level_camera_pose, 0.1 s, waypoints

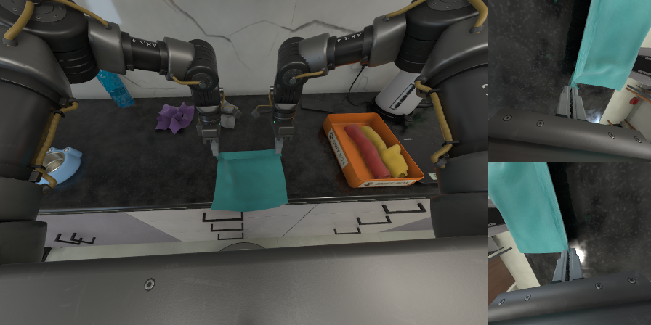R 123 464 369, 1 97 -26, -5 26 96, 3. L -101 463 358, 2 97 -26, 5 -26 -96, 2. Base. Head -3 56. Camera 521, 0 83 56, 100 0 0
R531616342501597474495526596003 L475616340502597474505474404002 B500500500 E500500

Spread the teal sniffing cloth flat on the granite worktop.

R530619349501595469495531595005 L474619346502595470505470405000 B500500499 E499500
